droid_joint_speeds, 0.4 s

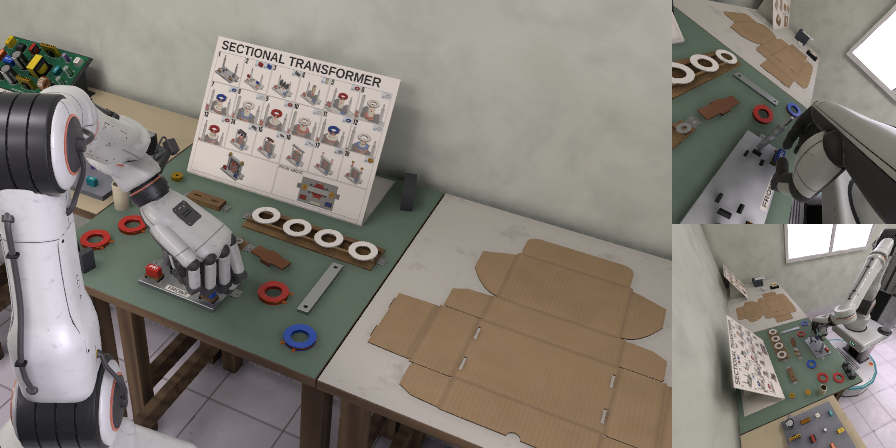R joints -22 -1 127 -61 91 105, 430 5 35, 0 -2 -100, -11 -99 1, 7, tips 24 46 154, 25 87 157, 9 62 105, -14 57 93, -30 56 85. Torso joints 357. Base. Camera -444 -493 899, 77 24 -58, 33 -94 5

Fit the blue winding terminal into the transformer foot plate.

[0.03, -0.02, 0.01, 0.03, -0.03, -0.02, 1.00, 0.000, 0.010, 0.000, 0.002, -0.015, 0.001, 0.000, 0.000, 0.000, 0.000, 0.000, 0.000, 0.000, 0.000, 0.000, 0.000, 0.000, 0.000, 0.000]
